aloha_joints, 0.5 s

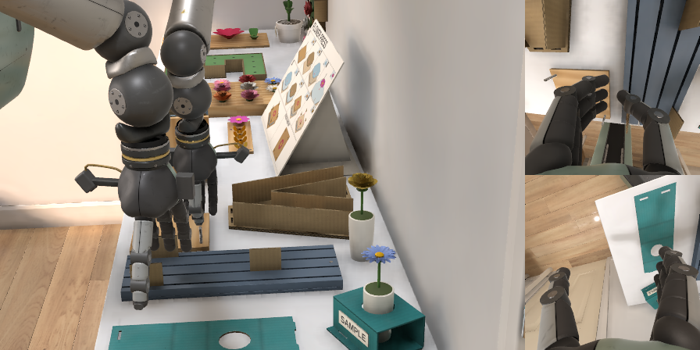R joints -36 135 21 115 -53 22 55, 475 -362 225, 0 0 -100, 0 100 0, 126, tips 0 -75 145, 23 74 147, 0 74 147, -23 74 147. L joints 100 13 -119 109 -70 2 -79, 429 79 95, -1 15 -99, 11 -98 -15, 13, tips 0 16 145, 23 -14 146, 0 -15 147, -23 -14 147. Torso joints 754. Camera 776 -1331 771, -15 91 -39, 99 15 -3
[1.746, 0.219, -2.069, 1.907, -1.229, 0.039, -1.383, 0.10, 0.000, 0.016, 0.145, 0.023, -0.014, 0.146, 0.000, -0.015, 0.147, -0.023, -0.014, 0.147, -0.628, 2.354, 0.360, 2.004, -0.928, 0.381, 0.952, 1.00, 0.000, -0.075, 0.145, 0.023, 0.074, 0.147, 0.000, 0.074, 0.147, -0.023, 0.074, 0.147, 0.754]

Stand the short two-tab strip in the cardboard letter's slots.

[1.715, 0.096, -2.022, 2.021, -1.245, 0.018, -1.062, 0.10, 0.000, 0.016, 0.145, 0.023, -0.014, 0.147, 0.000, -0.014, 0.147, -0.023, -0.014, 0.147, -0.631, 2.355, 0.361, 2.004, -0.926, 0.379, 0.954, 1.00, 0.000, -0.075, 0.145, 0.023, 0.074, 0.147, 0.000, 0.074, 0.147, -0.023, 0.074, 0.147, 0.755]
